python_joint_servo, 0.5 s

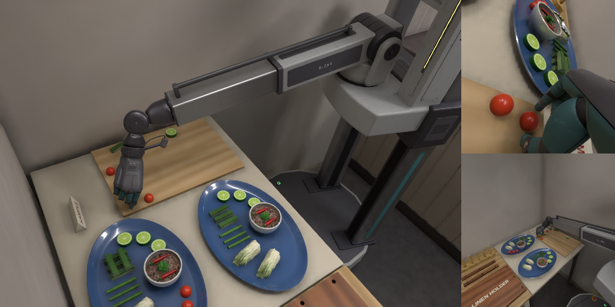R joints -8 78 295 36 -62 -93, 839 209 35, 21 -5 -98, 11 99 -3, 20, tips 15 20 122, 15 74 123, 7 36 87, -8 32 79, -18 32 70. Torso joints 702. Base. Camera 804 892 879, -25 -67 -70, -96 26 9
arm.servo_j([-0.141, 1.357, 0.295, 0.626, -1.082, -1.617])
arm.gripper.move(0.020)
arm.move_thumb(0.015, 0.020, 0.122)
arm.move_index(0.015, 0.074, 0.123)
arm.move_middle(0.007, 0.036, 0.087)
arm.move_ring(-0.008, 0.032, 0.079)
arm.move_little(-0.018, 0.032, 0.070)
torso.move(0.702)
base.move(0.000, 0.000, 0.000)

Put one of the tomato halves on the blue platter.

arm.servo_j([-0.141, 1.352, 0.296, 0.628, -1.078, -1.621])
arm.gripper.move(0.015)
arm.move_thumb(0.015, 0.026, 0.122)
arm.move_index(0.015, 0.071, 0.123)
arm.move_ring(-0.009, 0.031, 0.077)
arm.move_little(-0.018, 0.033, 0.071)
